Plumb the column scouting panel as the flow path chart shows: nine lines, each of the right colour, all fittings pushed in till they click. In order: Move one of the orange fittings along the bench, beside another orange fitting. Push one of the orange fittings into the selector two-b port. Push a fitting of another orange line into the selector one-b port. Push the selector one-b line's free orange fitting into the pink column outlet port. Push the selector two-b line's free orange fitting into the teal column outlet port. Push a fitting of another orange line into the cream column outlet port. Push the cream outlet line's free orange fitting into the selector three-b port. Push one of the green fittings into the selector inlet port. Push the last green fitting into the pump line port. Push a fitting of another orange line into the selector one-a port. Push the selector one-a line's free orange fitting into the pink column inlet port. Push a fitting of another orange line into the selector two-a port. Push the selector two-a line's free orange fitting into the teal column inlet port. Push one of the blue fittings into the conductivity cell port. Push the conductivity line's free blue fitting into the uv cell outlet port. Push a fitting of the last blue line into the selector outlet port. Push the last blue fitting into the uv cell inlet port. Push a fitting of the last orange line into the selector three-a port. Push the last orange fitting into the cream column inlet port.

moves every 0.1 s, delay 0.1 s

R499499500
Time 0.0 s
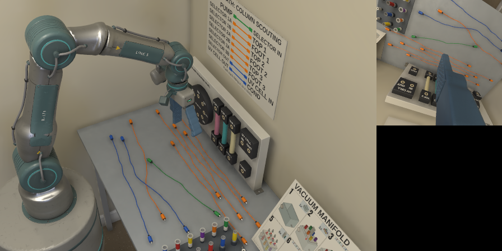C543 R499753524500600500440500580090e421650485

B501504500
B504514500
B507528500
B510542500
B513552500
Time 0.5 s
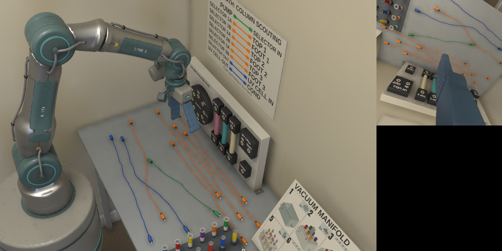C543 R495753534500600500440499580090e417650496

B515557500
B515559500
B514557500
B513551500
B511541500
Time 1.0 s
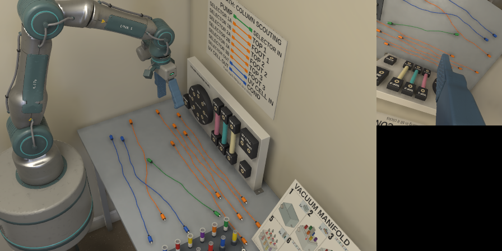C543 R482753563500600500440500580090e405650524

B507528500
B503514500
hold
hold
R499499499
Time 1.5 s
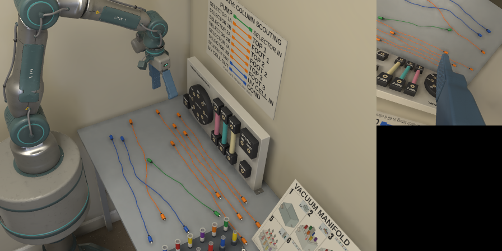C543 R479753570500600500440500580090e402650531

hold
hold
hold
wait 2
R499503500e502505501
R499509500e502511501
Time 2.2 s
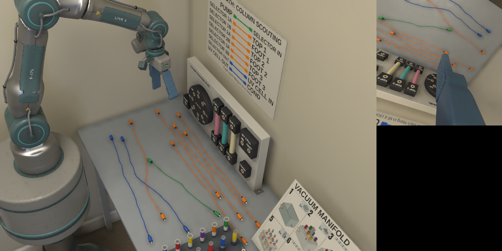C543 R479753570500600500440500580090e402650531

R498516500e501517501
R498520499e502521501
R499525499e503523502
R499524499e503523502
R499522500e502522501
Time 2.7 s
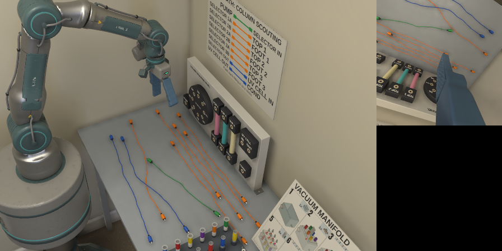C543 R479763570500600500440500580090e402658531

R499520500e502522501
R499520500e502522501
R499518499e501522501
R498520499e501522501
R498521499e501522501
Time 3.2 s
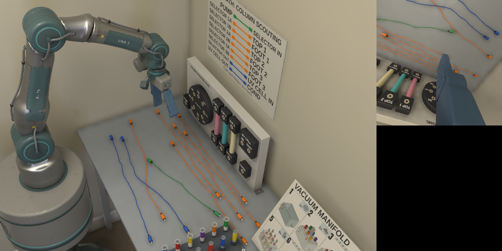C543 R479776570500600500440500580090e402672531

R499520500e502522501
R499519500e502522501
R499520500e502522501
R499520500e501522501
R499520500e501522501
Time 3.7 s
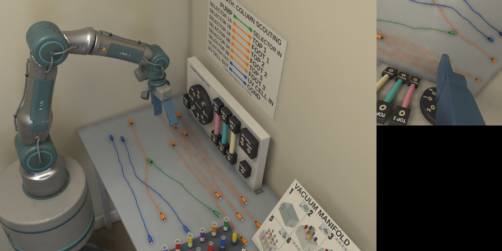C543 R479787570500600500440500580090e402684531

R499518499e500521500
R499513499e499520499
R499506500e499513500
hold
R499499500
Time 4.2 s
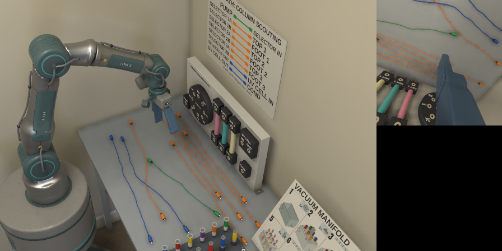C543 R479795570500600500440500580090e402692531

hold
hold
hold
R500505502500498500460
R502510506500496501460
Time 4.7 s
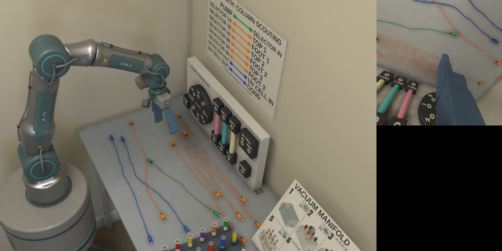C543 R479795570500600500439500579090e402692531

R504516512499491502460
R505519515499486503460
R505521516499483504474
R505522514499482505500
R505523512499482505500
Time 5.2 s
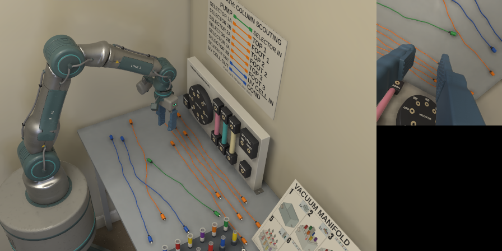C543 R482805577494600498423497564030e411696537

R504524512500482504500
R503525512500482504500
R504524511500482505500
R504524511501483505500
R504524511501483505500
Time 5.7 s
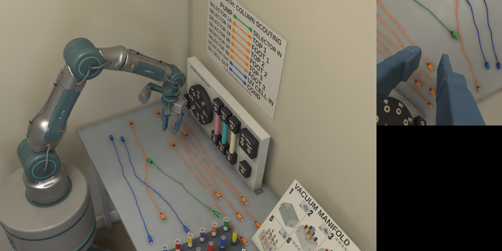C543 R485820584485599494406488532030e425706547

R504524511501482505500
R504525511502482505500
R504524512502483506500
R504523512502483506500
R504523513502482506500
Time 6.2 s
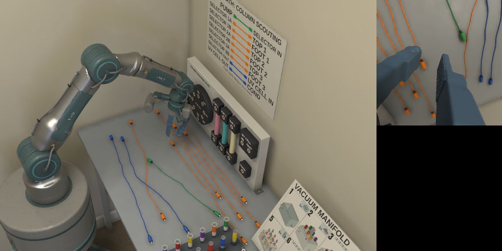C543 R488832590478597490402478503030e434714554

R504523513503482505500
R505523513503483506500
R505523513503484506500
R503524511503485505500
R501523509503487504500
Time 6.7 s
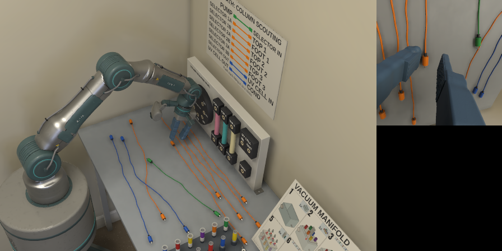C543 R491846598470595487411468468030e445731564

R499518505502492503500
R498513502
R498506500
hold
hold
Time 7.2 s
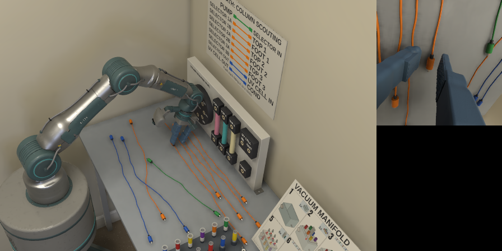C543 R491852599469594486414466461030e447736566

hold
hold
hold
R499498499
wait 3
R498504499500500500488
R496509498
R496512498
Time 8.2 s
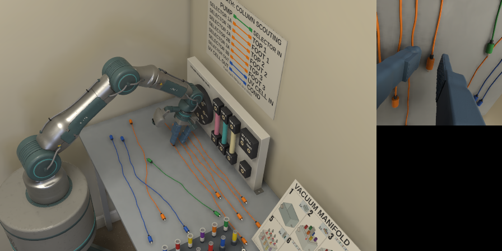C543 R490854599469594486414466462030e447736566

R497511498
R497510499
R497509499
R498507499500499499496
R499504499
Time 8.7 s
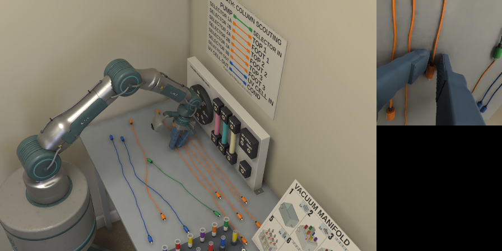C543 R489859598469594486414466462018e448738567

R499502500500500500500
hold
R499502500500500500495
hold
hold
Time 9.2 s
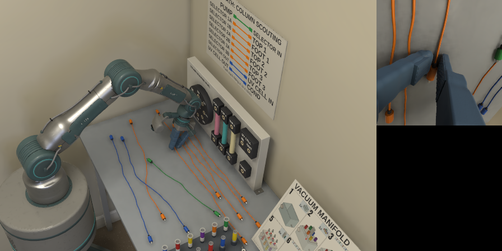C543 R489860598469594486415466461012e448739567

hold
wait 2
R498496500500500500494
R496490503500500500494
R489481510500500499494
R481477517500499499500
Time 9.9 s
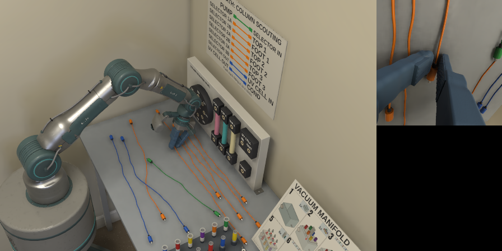C543 R489859599469594486415466461011e448738567

R473479527500498500500
R467484534500498501500
R463490538500498501500
R461494538501498500500
R461497538501498500500
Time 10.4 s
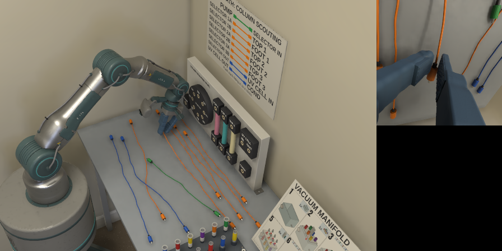C543 R474850614470594484416466458011e437732574

R462500538501498500500
R465506536500498501500
R467510533500498501500
R474515526
R482518517501499500500
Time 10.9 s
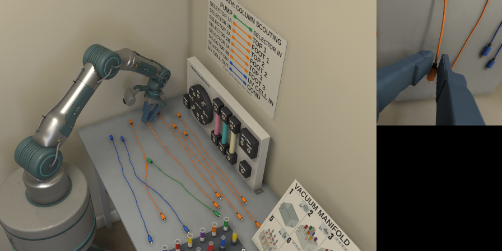C543 R455852634470594483417466455011e427734585

R491516508
R497512502501499500510
R499506499501499500508
R499501499
hold
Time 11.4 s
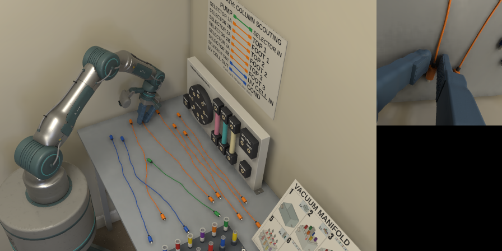C543 R450860639470594483418466453017e426739590

hold
hold
R502495499500501500512
R505489499
R512481495501500499500
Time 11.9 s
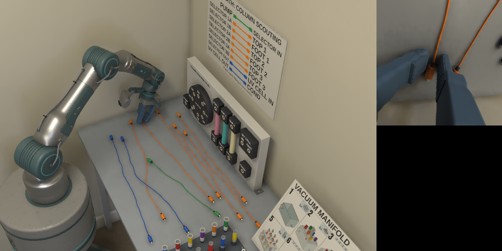C543 R450859639471594483418466454019e426739590

R521476491501500498500
R532476485502500496500
R540480480503500495500
R544482477504500494500
R545484476504501493500
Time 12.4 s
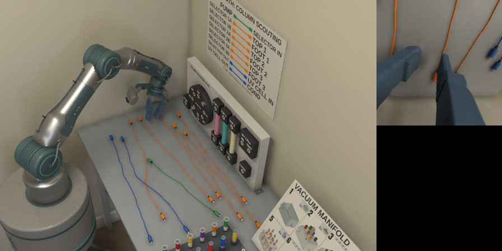C543 R463849634475596486416472453030e429733583

R546487476503501493500
R546492476503500493500
R545499478504500493500
R541505480504501493500
R531512485503501493500
